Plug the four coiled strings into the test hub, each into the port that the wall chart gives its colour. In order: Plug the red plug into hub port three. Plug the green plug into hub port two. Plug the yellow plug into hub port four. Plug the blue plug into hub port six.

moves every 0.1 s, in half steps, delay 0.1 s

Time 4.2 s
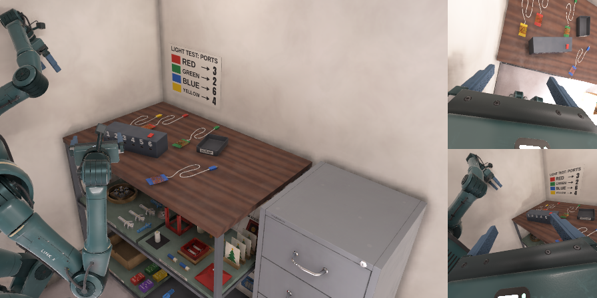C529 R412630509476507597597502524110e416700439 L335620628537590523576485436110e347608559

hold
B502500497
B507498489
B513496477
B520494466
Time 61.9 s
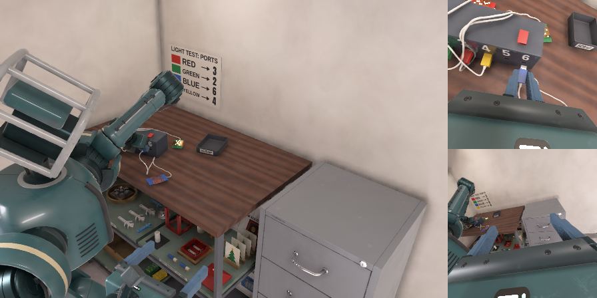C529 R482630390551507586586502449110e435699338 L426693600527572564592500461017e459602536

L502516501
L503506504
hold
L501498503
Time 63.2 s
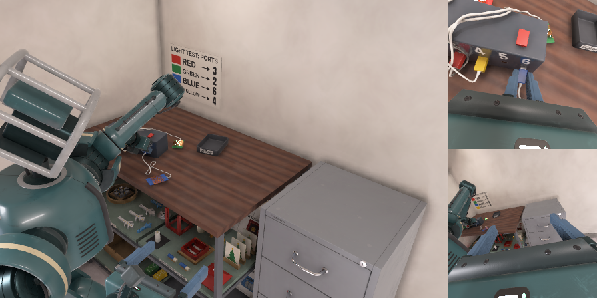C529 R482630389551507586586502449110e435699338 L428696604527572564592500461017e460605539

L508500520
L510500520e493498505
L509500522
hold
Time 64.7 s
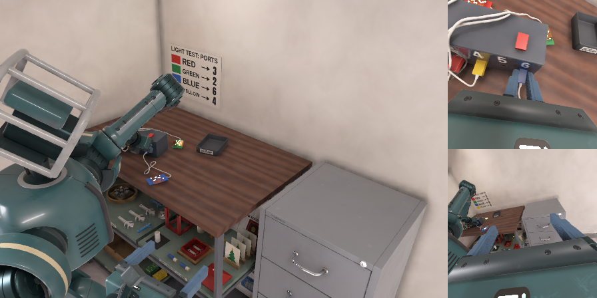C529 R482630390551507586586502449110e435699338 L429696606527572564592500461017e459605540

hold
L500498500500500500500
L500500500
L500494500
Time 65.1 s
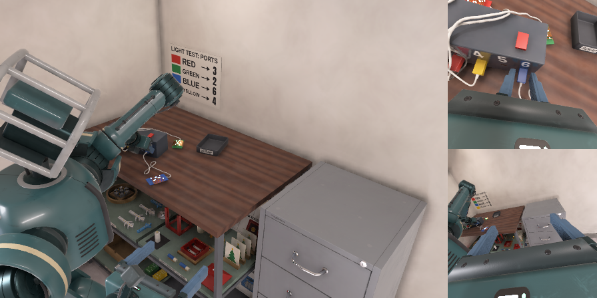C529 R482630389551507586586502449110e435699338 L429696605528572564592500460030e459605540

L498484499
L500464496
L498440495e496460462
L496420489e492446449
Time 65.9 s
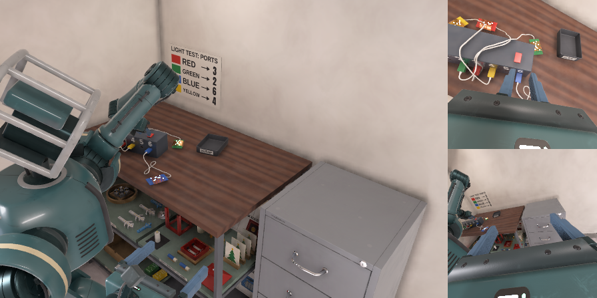C529 R482630389551507586586502449110e435700338 L427672602528572564592500460030e457591524

L495460488e496482467
L498480495
hold
L500498500
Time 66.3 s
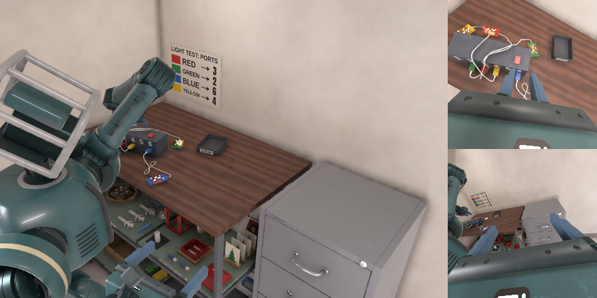C529 R482630389551507586586502449110e435700338 L426662599528572564592500460030e456586516

hold
hold
hold
hold
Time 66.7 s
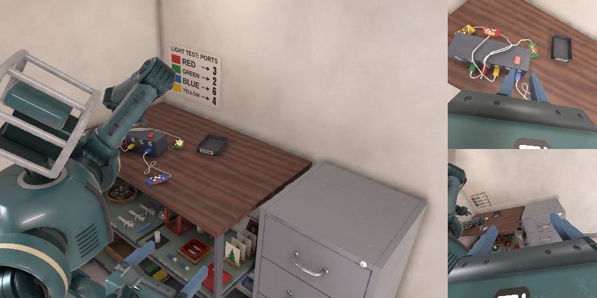C529 R482630389551507586586502449110e435699338 L426662599528572564592500460030e456586516

hold
hold
hold
hold
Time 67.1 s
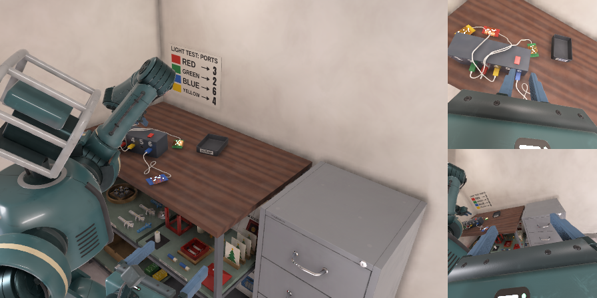C529 R482630389551507586586502449110e435699338 L426662599528572564592500460030e456586516

done
